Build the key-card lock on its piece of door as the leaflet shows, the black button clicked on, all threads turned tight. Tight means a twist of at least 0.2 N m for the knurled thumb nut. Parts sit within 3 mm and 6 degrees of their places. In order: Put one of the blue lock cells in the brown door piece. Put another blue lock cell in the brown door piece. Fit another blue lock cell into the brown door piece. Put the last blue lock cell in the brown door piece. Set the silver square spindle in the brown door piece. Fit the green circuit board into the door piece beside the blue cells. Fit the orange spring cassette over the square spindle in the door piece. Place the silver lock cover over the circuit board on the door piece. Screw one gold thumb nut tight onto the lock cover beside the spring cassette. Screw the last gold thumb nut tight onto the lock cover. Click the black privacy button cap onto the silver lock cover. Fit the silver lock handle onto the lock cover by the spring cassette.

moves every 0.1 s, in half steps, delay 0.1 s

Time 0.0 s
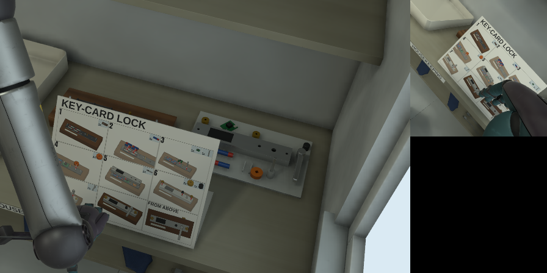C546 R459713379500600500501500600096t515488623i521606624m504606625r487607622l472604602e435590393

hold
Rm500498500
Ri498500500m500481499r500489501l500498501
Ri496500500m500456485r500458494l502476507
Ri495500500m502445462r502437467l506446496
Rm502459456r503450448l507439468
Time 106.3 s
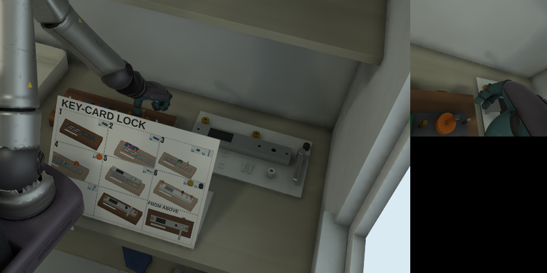C546 R485750512502600500570499571066t515506624i524588626m506587625r490540566l478539559e423625468

R592508464501428503500e665502451
R616512474501444503500e650522467
R635518482499462502500e627540487
R647518493499476502500e607554503
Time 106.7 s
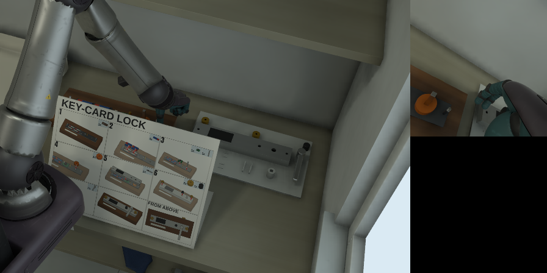C546 R499752507501600500540499592066t515506624i524588626m506587625r490540566l478539560e448624460

R650518499499486502500
R652518505500490500500
R652518505500494500500
R653520508500494500500
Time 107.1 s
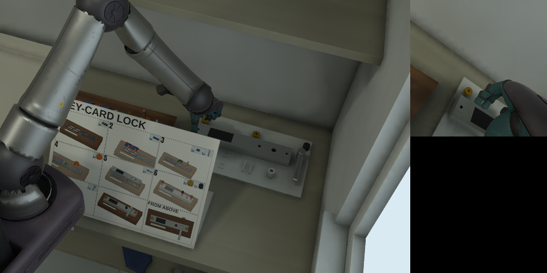C546 R522755508500600500532500595066t515506624i524588626m506587625r490540566l478539560e463633462

R653520508500494500500
R638528506
R617536506501496498500
R580544504
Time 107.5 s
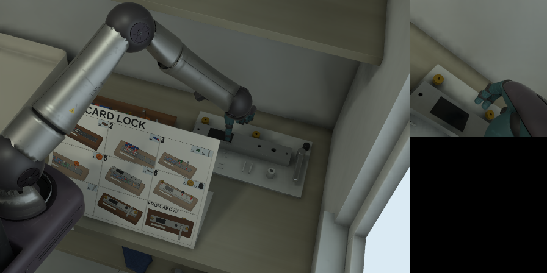C546 R545758509499600500529501596066t515506624i524588626m506587625r490540566l478539560e475647465

R546546502501498498500
R519538499
hold
hold
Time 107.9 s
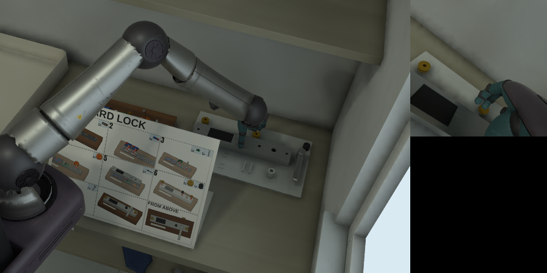C546 R553765509499600500528500596066t515506624i524588626m506587625r490540566l478539560e483657466

R498502499
hold
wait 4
R496498500
hold
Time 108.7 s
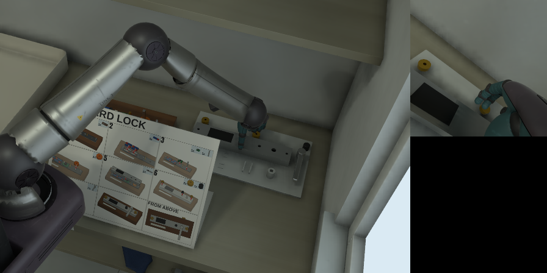C546 R553766509500600500528500596066t515506624i524588626m506587625r490540566l478539560e483658466

hold
hold
hold
R498504499
R497512501
